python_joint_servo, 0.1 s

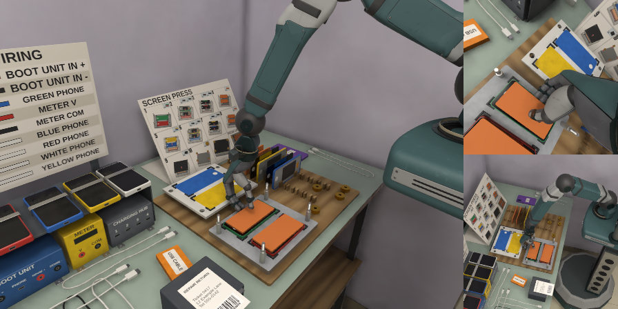R joints -33 52 106 17 27, 429 278 58, -53 -2 -85, 84 12 -53, 28, tips 15 25 125, 24 69 126, 6 68 125. Torso joints 742. Base. Camera -70 735 563, 69 -56 -46, -63 -77 1
arm.servo_j([-0.583, 0.903, 1.843, 0.296, 0.469])
arm.gripper.move(0.028)
arm.move_thumb(0.015, 0.025, 0.125)
arm.move_index(0.024, 0.069, 0.126)
arm.move_middle(0.006, 0.068, 0.125)
torso.move(0.742)
base.move(0.000, 0.000, 0.000)

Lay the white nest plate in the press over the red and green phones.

arm.servo_j([-0.581, 0.857, 1.850, 0.334, 0.467])
arm.gripper.move(0.029)
base.move(0.000, 0.000, 0.001)
